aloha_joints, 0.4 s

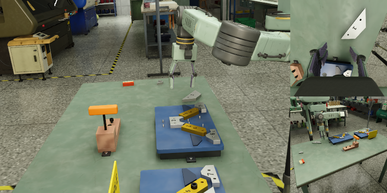R joints -56 100 74 135 -103 -92 4, 562 -82 84, 10 -2 -99, -99 -9 -10, 66. Torso joints 603. Base. Camera 632 1030 446, 6 -94 -34, -100 -4 -7
[-0.971, 1.746, 1.294, 2.361, -1.796, -1.606, 0.063, 0.55, 0.603, 0.000, 0.000, 0.000]

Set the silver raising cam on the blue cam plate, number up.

[-0.778, 1.704, 1.326, 2.366, -1.837, -1.644, 0.461, 0.55, 0.602, 0.000, 0.000, 0.000]
